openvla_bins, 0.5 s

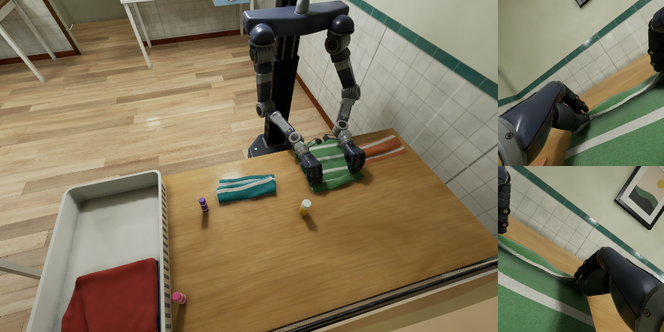R 334 70 1062, 27 95 17, 17 13 -98, 0, tips 15 39 125, 21 53 126, 3 52 127, -13 47 122, -28 49 110. L 510 22 1088, 11 98 15, -17 -13 98, 0, tips 17 -37 125, 22 -52 126, 4 -50 126, -12 -47 122, -28 -49 109. Base. Camera 1733, -1 -59 -80

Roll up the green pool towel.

127 127 129 133 126 129 1 128 128 128 128 128 128 128 128 128 128 128 128 128 128 128 128 129 130 134 126 129 0 128 128 128 128 128 128 128 128 128 128 128 128 128 128 128 128 128 128
